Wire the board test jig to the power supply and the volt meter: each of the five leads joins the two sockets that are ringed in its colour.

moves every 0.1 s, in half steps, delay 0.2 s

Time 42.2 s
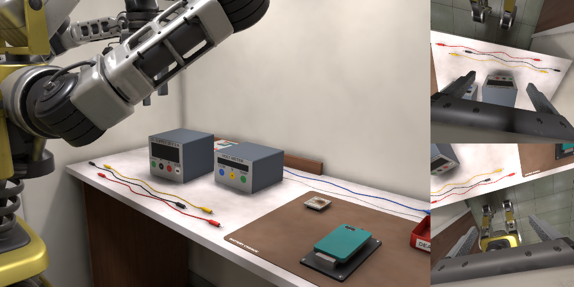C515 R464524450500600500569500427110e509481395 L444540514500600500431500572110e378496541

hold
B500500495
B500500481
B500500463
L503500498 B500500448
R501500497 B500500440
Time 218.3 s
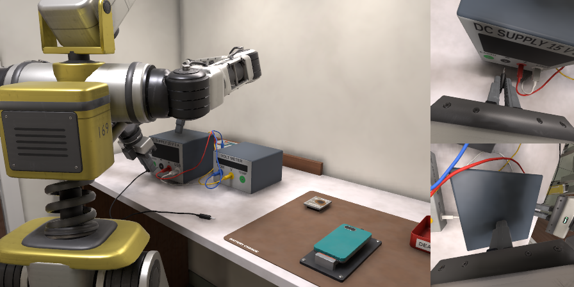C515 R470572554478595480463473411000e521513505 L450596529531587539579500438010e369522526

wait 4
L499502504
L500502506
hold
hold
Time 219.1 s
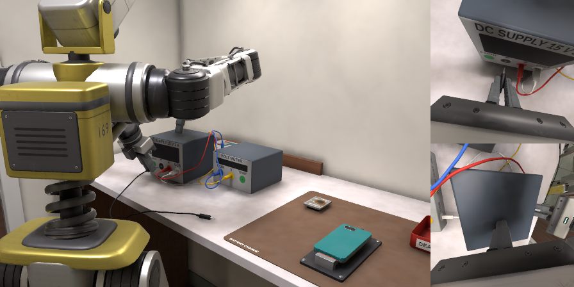C515 R470572554478596480463473411000e521513505 L450596529531586539578500438010e369522526

L501502502
hold
hold
hold
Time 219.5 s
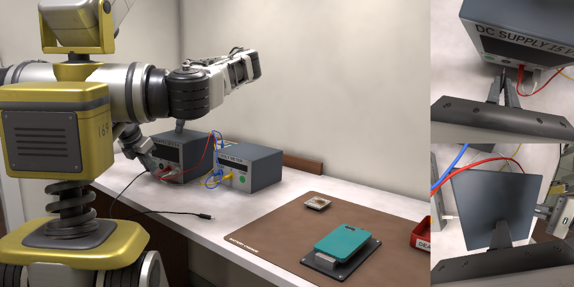C515 R470572554478596480463473411000e521513505 L450596530531586539579500438010e368522526

hold
L508504510
L512504517
L511504515
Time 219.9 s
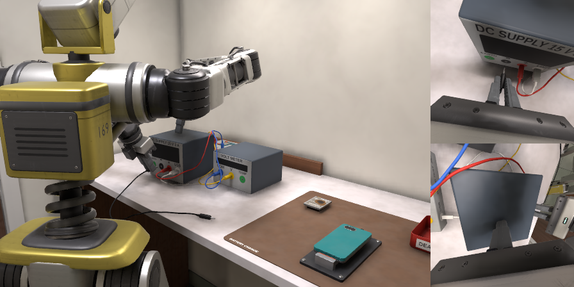C515 R470572554478596480463473411000e521513505 L450596530531586539578500438010e369522526

L508502512
L508502510
L506502511
L509502514
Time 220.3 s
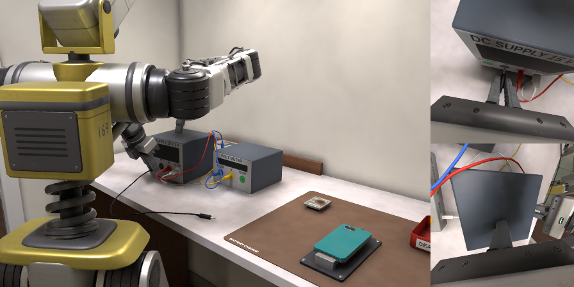C515 R470572554478596480463473411000e521513505 L452597532531587539578500438010e370522526

L512502517
L515502520
L516502522
L519502525
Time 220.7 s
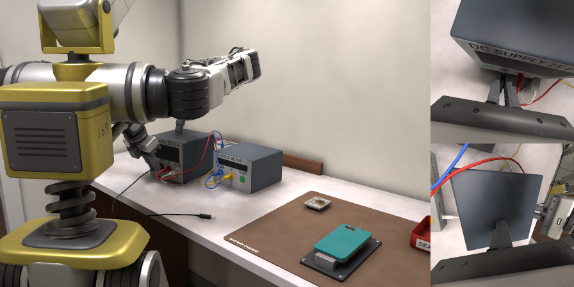C515 R470572554478596481463473411000e521513505 L453597534531587539579500438010e371522526

L522502528
hold
hold
R494534494494498502500 L513502519
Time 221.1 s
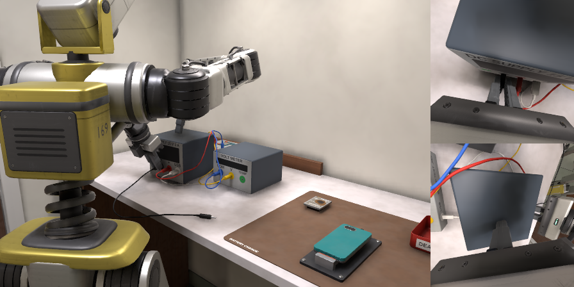C515 R470572554478596481463474411000e521513505 L454597535529588538579500438011e373522526

L508502512
L504502507
L501500502e496496499
Re500508500
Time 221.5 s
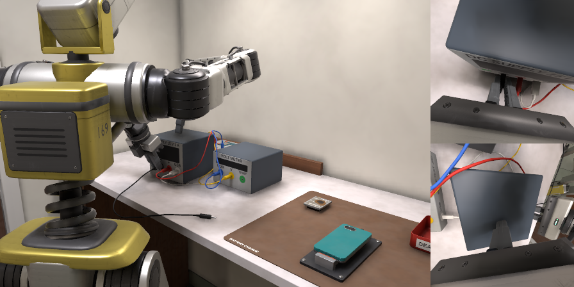C515 R470572554478596480463473411000e521513505 L454597535530588538579500438010e372522526

hold
L503500501
hold
L501500502500500500510
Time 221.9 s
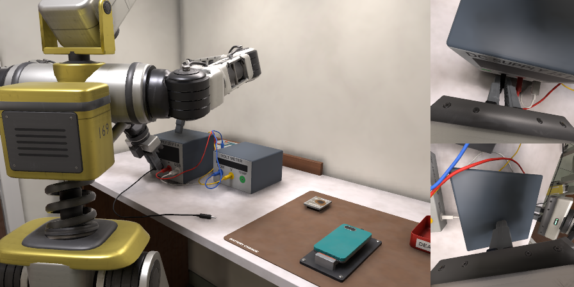C515 R470572554478596480463473411000e521512505 L454597535531587539579500438010e372521526

hold
hold
hold
R496532495496500501523 L499500503
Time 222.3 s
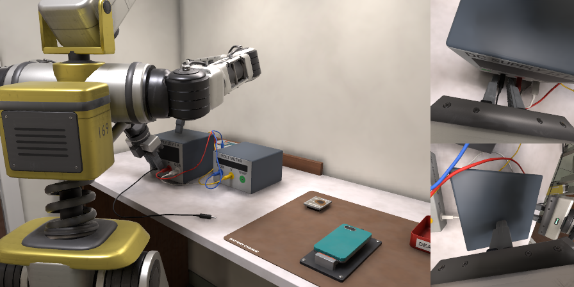C515 R470572554478596480463473411000e521513505 L455596535531587539579500438020e372521526

R496514495 L498486501
R499494498 L496470499
R516474505500500500500 L487460494498494501500
R532448487499498498500 L474448479496486501500
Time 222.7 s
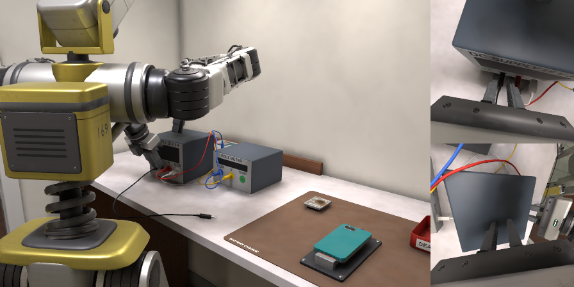C515 R469571551478595478463471412022e521512504 L454594534531587540579500438020e372520526

R548442450498496488500 L446444476496472501500
R559458419495496479500 L419450491494456502540e454464488
R556478397492494471500 L405454526495444504540e446464484
R549488382493494467500 L403456556497438503540e443470481
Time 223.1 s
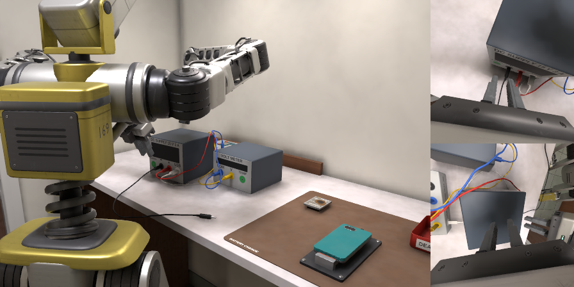C515 R477561545485596477463473411023e526507501 L445583531524588541587499451020e367514525

R544496375491494461500 L407458576501436502540
R539500373489492455500 L417462585503440503540
R537506373488490453500 L434470586505448503515
R534516375488492451500e494478494 L452478582504458501500
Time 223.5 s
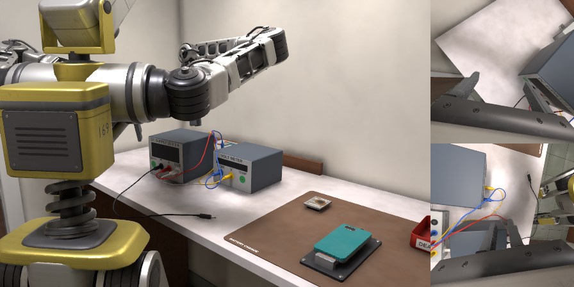C515 R488559520511595472460478411023e536500490 L425573544502589546600500495106e355507521

R529530378488492453500e480480509 L467484570504470501500
R522542385489492455500 L478488554504480501500
R515560394492492456500 L489494529504490501500
R508576404493494460500 L497500510
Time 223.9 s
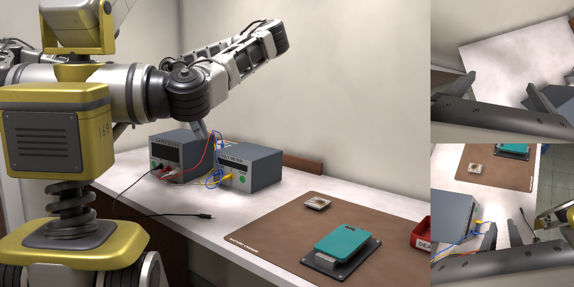C515 R495563493545583467460485409023e536496488 L415568560488587547597500524110e352507520

R500584418494494468500
R497586429494496477500
R497580446497498486500
R495570461499498492500
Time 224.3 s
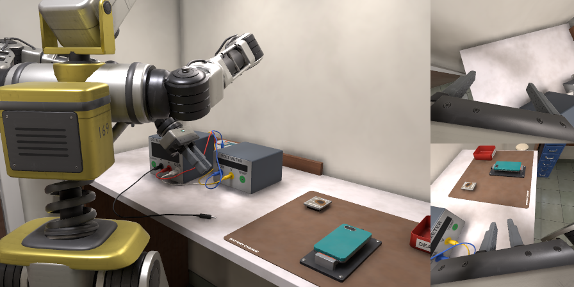C515 R496580473568565466462492408023e521504502 L414567563487587548596500527110e352506520

R496556476
R498542488
R499524496
R500508500
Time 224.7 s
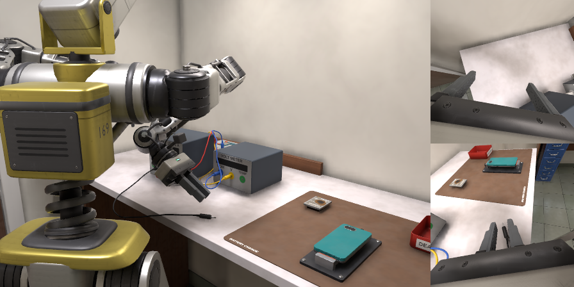C515 R495594465572561466462493408023e510519510 L414568563487587548596500526110e352506520

hold
hold
hold
hold
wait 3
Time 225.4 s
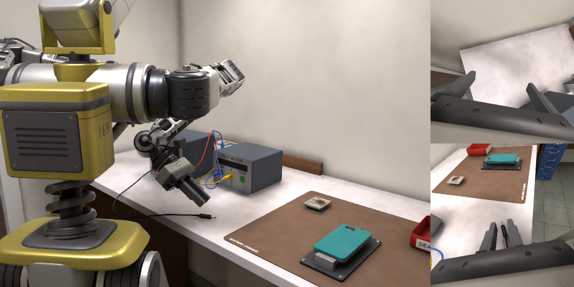C515 R495596465571561466462493408023e510522510 L414568563487587548596500526110e352506520

hold
L501500497
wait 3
R498516501500502500500
R496530501500504500500
R496534501
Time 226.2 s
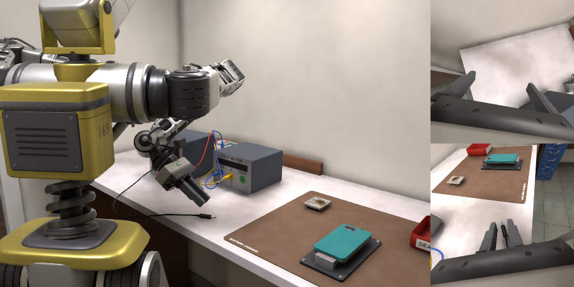C515 R495596465571561466462493408023e510522510 L414568562487587548596500526110e352506520

R498534501500502500500
R498528501
R500520500e492508503
R500510500
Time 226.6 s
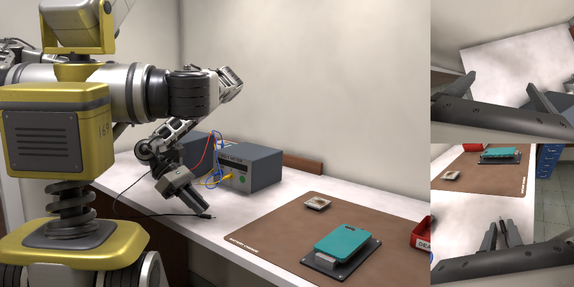C515 R495603466571561465460493409023e508527510 L414568562487587548596500526110e352506520

hold
hold
R500504500501500502477
hold
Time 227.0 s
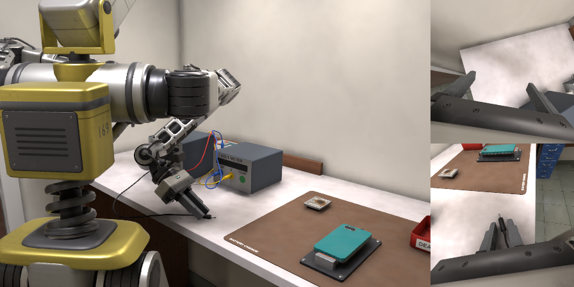C515 R495605465571561465460493409023e507528511 L414568562487587548596500526110e352506520

hold
hold
hold
hold
R497476499
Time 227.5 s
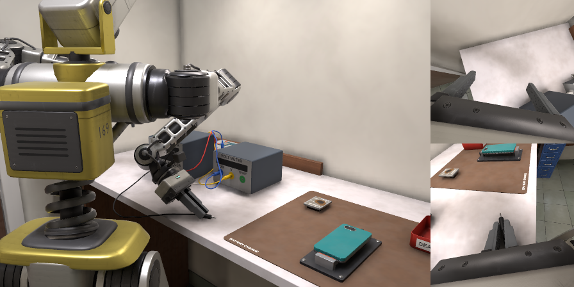C515 R495605466571561465460494408010e507528511 L414568562487587548596500526110e352506520

R495446504
R489420518502502506500
R484406533504500511500
R477400546506500517500
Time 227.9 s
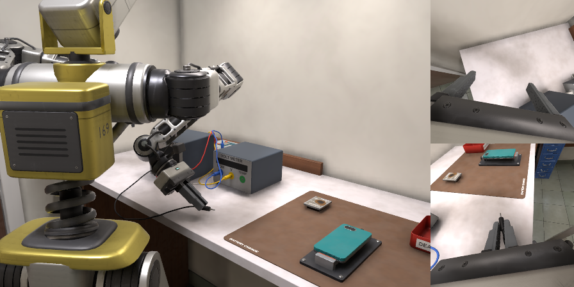C515 R494597467570562465460493409010e508524510 L414568562487587548596500526110e352506520

R474400555509500520500
R469404565511502526500
R466410573513502532500
R462418580517500537500
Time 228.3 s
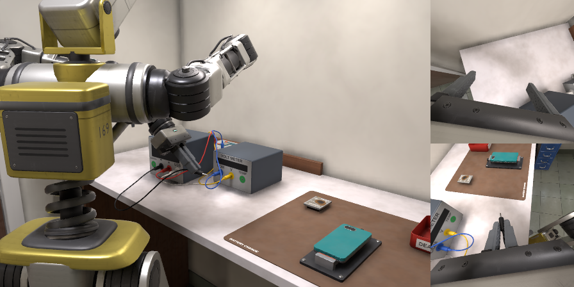C515 R488576477560574469461493408010e518504504 L414568562487587548596500526110e352506520

R461426589520500542500e547466452
R457436599523502549500e546484455
R457444605525502555500e546502461
R464450611526500557500e546518468
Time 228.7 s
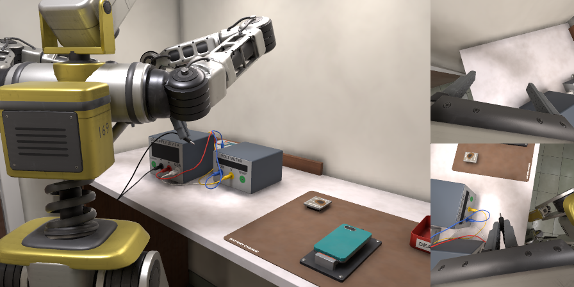C515 R480558496535591480462494408010e529494494 L414567562487587548596500526110e352506520

R477458618528500558500e547530469
R500468618527502556500e549540469
R525476616524502551500e548546467
R547488609522502545500
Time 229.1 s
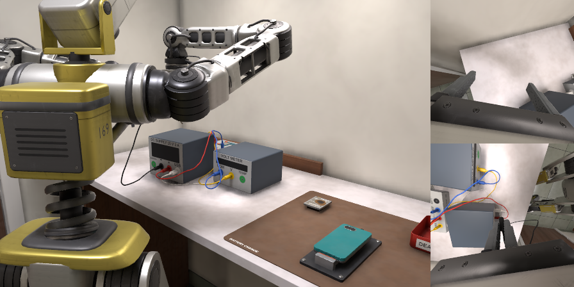C515 R473548520493600499464496407010e539497486 L414568562487587548596500526110e352507520

R566498600520502540500
R577506590518502534500
R583514582515502531500
R586522574513500525500
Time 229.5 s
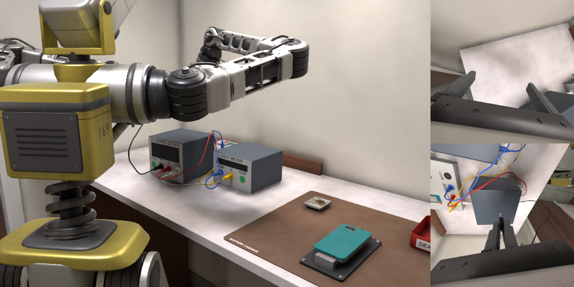C515 R485545544461591514463498407010e548507479 L414568562487587548596500526110e352507520

R592530566511500520500
R595542556509502514500
R591554545505502509500
R571572535e489522518
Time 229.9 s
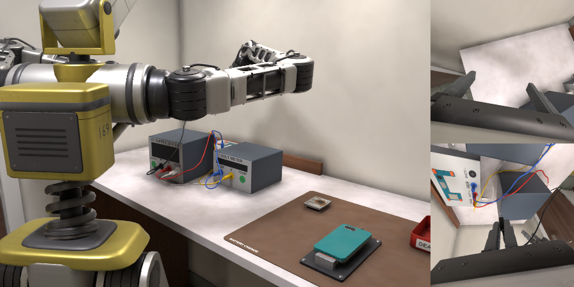C515 R505551559445581521463499407010e551516478 L414568562487587548596500526110e352507520

R548586524
R524586515
R508578506
R501562502
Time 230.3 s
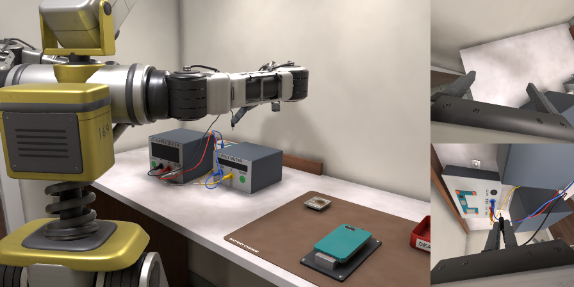C515 R519567566443579523463500407010e549522481 L414568562487587548596500526110e352507520

R500546500
R500524500
hold
hold
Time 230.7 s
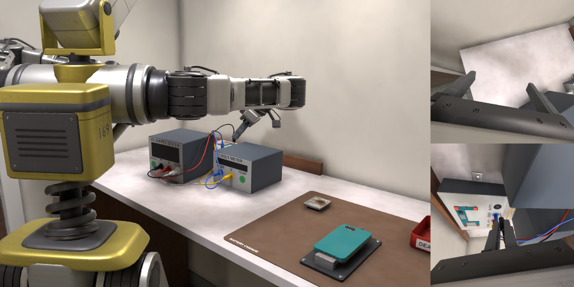C515 R519580566443579523463500407010e548528482 L414568562487587548596500526110e352507520

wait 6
R494508506501498502500
R487518513
R486522515
R487522513
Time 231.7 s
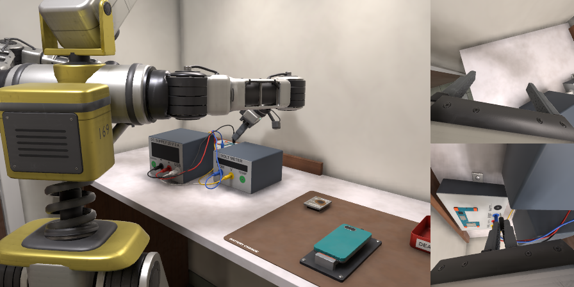C515 R519580567443579523463500407010e547529483 L414568562487587548596500526110e352507520

R492522507
R497520503
R500516500
R500512500
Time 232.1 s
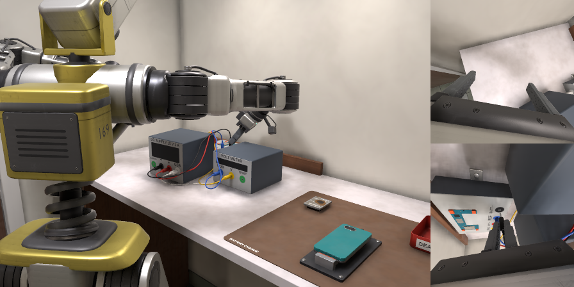C515 R516585570442578522463500407010e545531486 L414568562487587548596500526110e352507520

R500510500
R500512500
R500516500
R500520500
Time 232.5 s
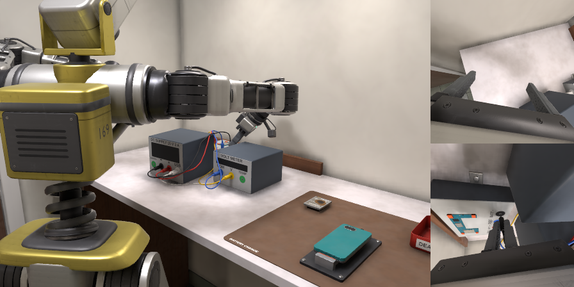C515 R516588570442578523463500407010e544533486 L414567562487587548596500526110e352507520

R500522500
R500528500
R500532500
R500530500
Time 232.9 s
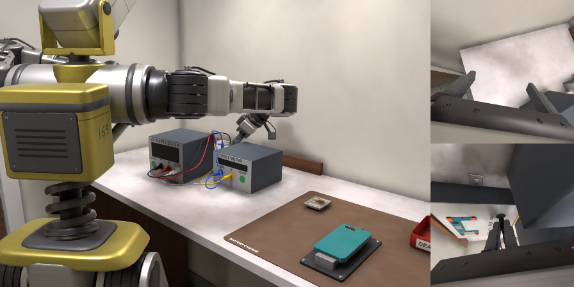C515 R516589570442578523463500407010e544534486 L414567562487586548596500526110e352507520

R500532500499500496500
L501502504
R499526498
R499518498
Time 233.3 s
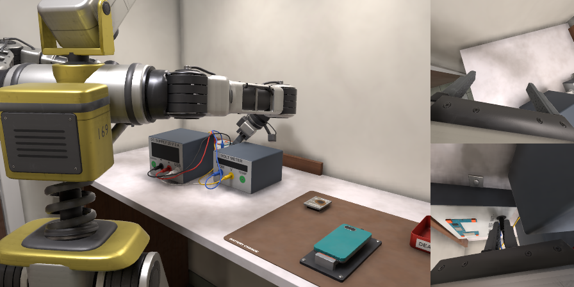C515 R516590570441577524463501407010e544535486 L414567562487586549596500526110e352507520

R499512498
R500506500
R500504500
hold
